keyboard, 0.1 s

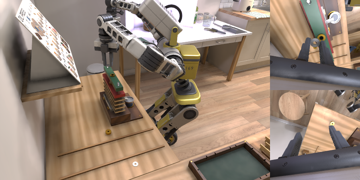R -150 441 1348, 0 100 0, 82 0 -57, 67. L -129 442 890, 0 100 0, 98 0 -20, 22. Base. Camera 1539, 1 56 83, 100 -2 0

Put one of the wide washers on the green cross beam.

L> a4 r2 w21 q1 x10
